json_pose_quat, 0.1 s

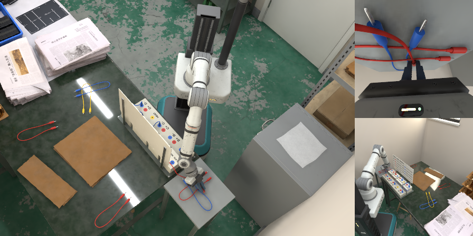R 708 98 19, 41 56 -71, -81 59 -1, 10. Base. Camera 1343 -179 1888, -50 4 -87, -9 99 10
{"arm": {"position": [0.708, 0.098, 0.019], "rotation": [0.338, -0.422, 0.824, 0.169], "gripper": 0.010}, "base": [0.000, 0.000, 0.000]}

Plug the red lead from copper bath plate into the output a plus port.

{"arm": {"position": [0.707, 0.099, 0.029], "rotation": [0.337, -0.422, 0.824, 0.170], "gripper": 0.000}}
